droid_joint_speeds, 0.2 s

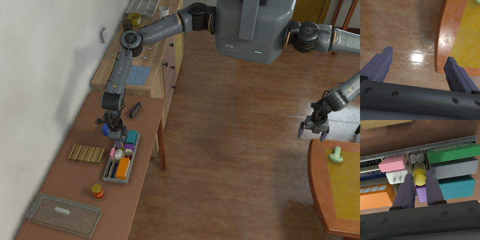R joints 83 46 -111 60 -66 8 1, 557 -452 746, 0 0 -100, -96 -26 0, 23. L joints 64 97 -106 137 -56 -27 129, 187 399 746, 0 0 -100, -14 99 0, 94. Torso joints 580. Base. Camera 1331 202 1974, -62 -26 -74, -37 93 -2

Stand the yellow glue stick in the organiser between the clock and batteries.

[-0.04, -0.02, 0.00, -0.03, 0.03, 0.00, 0.00, 0.78, 0.00, 0.01, 0.00, 0.00, 0.00, 0.00, 0.00, 0.00, 0.000, 0.000, 0.000, 0.00]
